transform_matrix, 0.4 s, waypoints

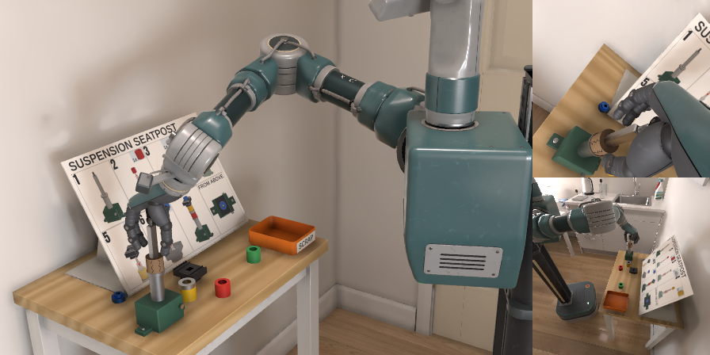R 556 -67 920, 0 -1 -100, 91 -41 0, 44, tips 15 17 124, 24 76 126, 7 76 126, -10 41 66, -21 39 60. Base. Camera 136 979 1469, 18 -92 -36, -98 -18 -3
matrix: 0.406 0.914 -0.001 0.556 0.914 -0.406 -0.012 -0.067 -0.011 0.004 -1.000 0.920; gripper: 0.044; thumb: 0.015 0.017 0.124; index: 0.024 0.076 0.126; middle: 0.007 0.076 0.126; ring: -0.010 0.041 0.066; little: -0.021 0.039 0.060
base: 0.000 0.000 0.000

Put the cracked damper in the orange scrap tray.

matrix: 0.407 0.913 0.001 0.556 0.913 -0.407 -0.012 -0.067 -0.010 0.006 -1.000 0.895; thumb: 0.015 0.018 0.125; little: -0.022 0.039 0.059
